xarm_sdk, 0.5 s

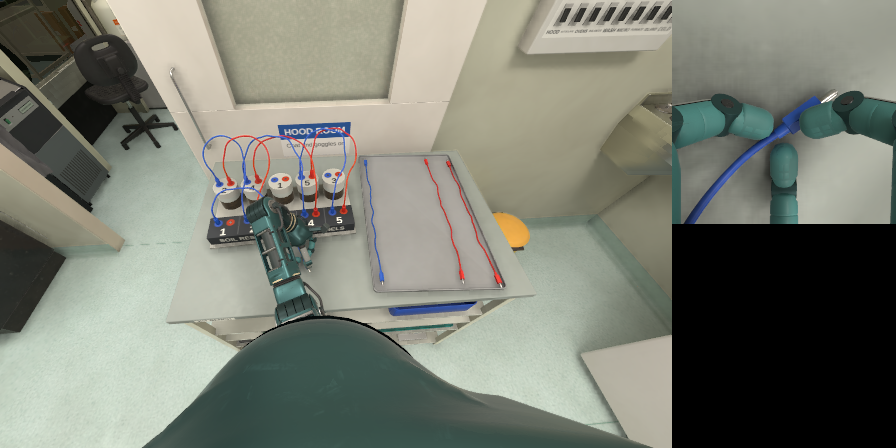R 472 35 863, -35 -13 -93, -74 65 18, 20, tips 0 -17 137, 17 10 135, -15 9 136. Base. Head -8 54. Camera 100 -11 1571, 58 -8 -81, -14 -99 0
arm.set_servo_cartesian([472.1, 34.8, 863.2, 168.7, -18.8, -127.8])
arm.set_gripper_position(113)
arm.move_thumb(0.0, -16.7, 136.5)
arm.move_index(17.3, 10.0, 135.3)
arm.move_middle(-15.4, 8.9, 136.2)
base.move(0.0, 0.0, 0.0)
head.move(-8.2, 54.4)

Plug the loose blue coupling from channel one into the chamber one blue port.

arm.set_servo_cartesian([472.2, 35.2, 854.1, 168.7, -18.7, -127.8])
arm.set_gripper_position(65)
arm.move_thumb(0.0, -9.2, 136.4)
arm.move_index(19.0, 10.8, 136.1)
arm.move_middle(-8.2, 5.0, 136.1)
